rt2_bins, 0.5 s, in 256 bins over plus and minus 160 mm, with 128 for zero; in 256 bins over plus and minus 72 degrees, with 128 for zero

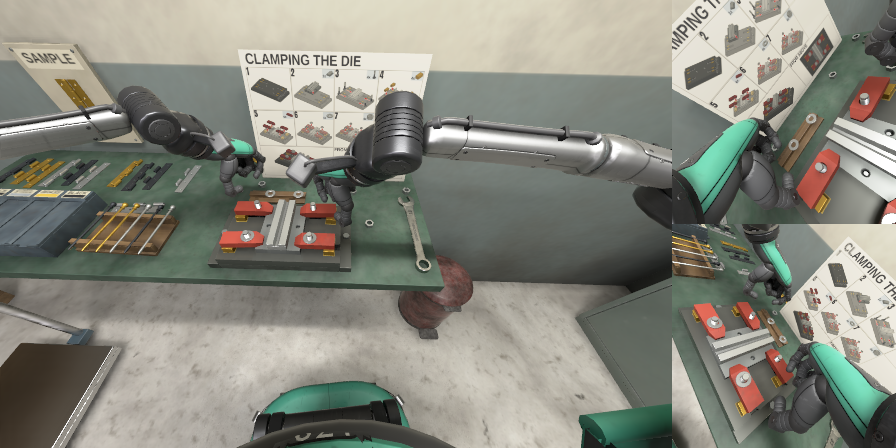R 440 -30 114, -3 4 -100, 92 40 -2, 23, tips 17 20 106, 17 74 107, 6 43 73, -10 41 62, -22 39 58. L 559 151 88, -1 0 -100, -85 52 1, 25, tips 16 -19 106, 17 -74 108, 6 -44 75, -10 -40 66, -21 -39 60. Base. Camera 143 -7 427, 64 -7 -76, -9 -100 1

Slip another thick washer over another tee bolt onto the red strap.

0 153 79 141 125 125 128 192 128 128 128 128 128 128 128 128 128 128 128 130 129 128 129 164 117 105 128 128 146 189 128 128 128 128 128 128 128 128 128 128 128 128 128 128 128 128 128 128
